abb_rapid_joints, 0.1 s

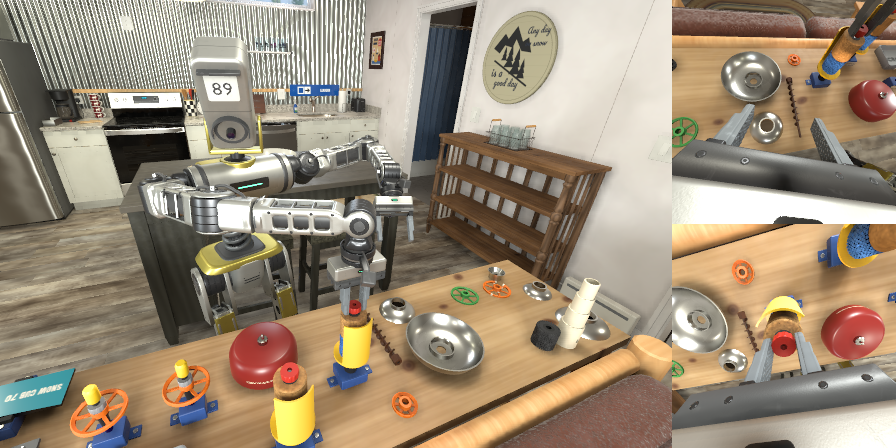R joints 100 -6 -98 42 -77 92 62, 550 23 225, 0 0 -100, -26 -96 0, 31. L joints 39 97 -37 127 -83 43 -3, 420 294 247, 58 -41 -71, -58 -82 0, 79. Torso joints 441. Base. Camera 933 -339 685, -70 56 -45, 62 79 2
T_ROB_R: MoveAbsJ [99.8,-5.7,-98.0,41.6,-76.7,91.7,62.0], vmax, fine, tool0;
T_ROB_R: g_MoveTo 30.9;
T_ROB_L: MoveAbsJ [38.8,96.6,-37.2,127.2,-82.7,43.4,-2.9], vmax, fine, tool0;
T_ROB_L: g_MoveTo 79.5;
Set_torso [440.6];
Set_base [0.0,0.0,0.0];

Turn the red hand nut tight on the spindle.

T_ROB_R: MoveAbsJ [100.1,-5.7,-98.9,41.5,-75.7,91.2,88.3], vmax, fine, tool0;
T_ROB_R: g_MoveTo 0.0;
T_ROB_L: MoveAbsJ [38.8,96.4,-37.2,127.1,-82.8,43.6,-2.9], vmax, fine, tool0;
Set_base [0.1,0.0,0.0];
